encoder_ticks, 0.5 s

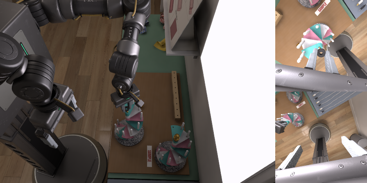R joints 154 14 -125 127 -40 41 -158, 368 -117 575, 0 0 -100, 0 -100 0, 110. L joints 94 20 -111 113 -71 -4 139, 449 145 282, 0 -1 -100, -67 -74 1, 21. Torso joints 924. Base. Camera 651 -323 1140, -17 54 -82, 96 29 -1
3802,2208,628,3496,1598,2513,255,110,3122,2281,790,3338,1245,2008,3633,21,924,0,0,2048

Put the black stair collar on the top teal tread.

3803,2208,628,3496,1598,2513,255,110,3105,2287,782,3329,1251,1991,3617,0,924,0,0,2048
